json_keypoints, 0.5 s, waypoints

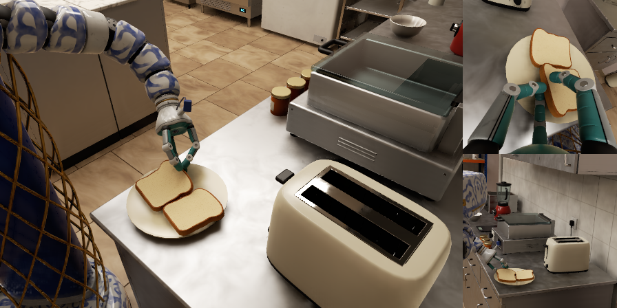R 19 594 49, 78 25 -57, 21 -97 -14, 14, tips 0 4 139, 23 13 146, -12 7 147. Camera 641 668 606, -76 4 -65, 6 100 0
{"arm": {"points": [-74.8, 563.2, 117.5, 15.4, 610.0, 51.5, 22.5, 577.4, 46.7], "thumb": [0.0, 3.8, 139.1], "index": [23.0, 13.3, 146.5], "middle": [-12.3, 7.1, 147.2]}}

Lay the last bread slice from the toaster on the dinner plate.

{"arm": {"points": [-87.2, 575.5, 137.5, 0.0, 636.1, 73.6, 13.2, 575.8, 64.8], "thumb": [0.0, -34.5, 146.6], "index": [30.6, 17.5, 146.5], "middle": [-30.6, 17.7, 146.6]}}
